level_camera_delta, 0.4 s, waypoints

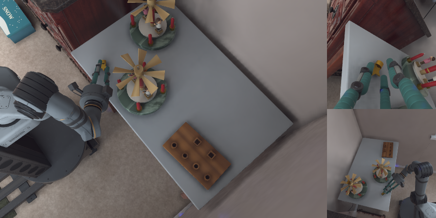R -246 1013 498, 0 37 93, -6 -93 37, 34. Camera 1051, 0 95 31, 100 0 0

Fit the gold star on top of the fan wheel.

R500513534500500500500
